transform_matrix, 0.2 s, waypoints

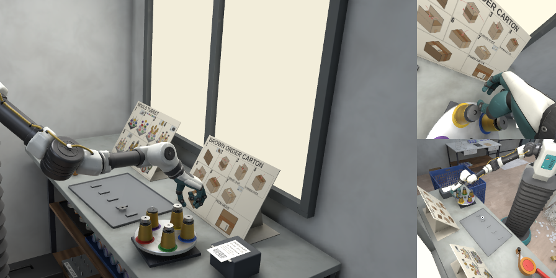R 410 -687 136, 0 0 -100, 70 -71 0, 24, tips 22 32 122, 24 71 125, 6 72 125, -10 41 66, -21 39 59. Base. Camera -828 -1285 827, 87 38 -31, 42 -90 7
matrix: 0.710 0.704 0.005 0.410 0.704 -0.710 0.002 -0.687 0.005 0.002 -1.000 0.136; gripper: 0.024; thumb: 0.022 0.032 0.122; index: 0.024 0.071 0.125; middle: 0.006 0.072 0.125; ring: -0.010 0.041 0.066; little: -0.021 0.039 0.059
base: 0.000 0.000 0.000

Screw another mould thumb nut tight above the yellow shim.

matrix: 0.705 0.709 0.000 0.392 0.709 -0.705 0.003 -0.676 0.002 -0.003 -1.000 0.133; gripper: 0.031; thumb: 0.008 0.025 0.123
base: 0.000 0.000 -0.001
